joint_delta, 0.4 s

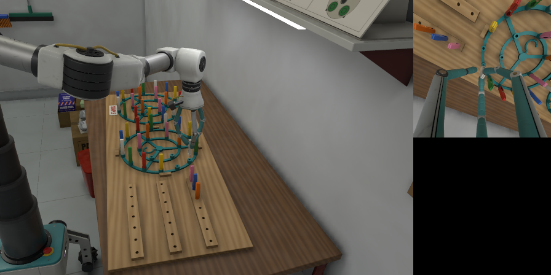R joints 82 30 -95 84 82 -80 -36, 661 -149 108, 3 -2 -100, -1 100 -2, 16, tips 0 -21 200, 10 4 199, -11 4 199. Torso joints 489. Base. Camera 436 -1111 769, 24 81 -54, 97 -24 7

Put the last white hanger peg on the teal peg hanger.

R487495483489491527500485t500500500i494499498m506499498 T501 B500500500
